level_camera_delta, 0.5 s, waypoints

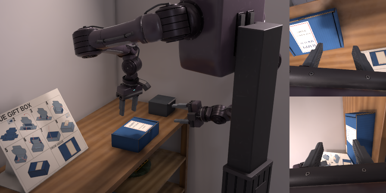R 141 696 1670, -85 18 50, 15 98 -9, 60. L -72 649 1588, -10 99 10, -70 1 -72, 60. Base. Camera 1642, 0 35 94, 100 0 0

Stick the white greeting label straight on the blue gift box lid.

done
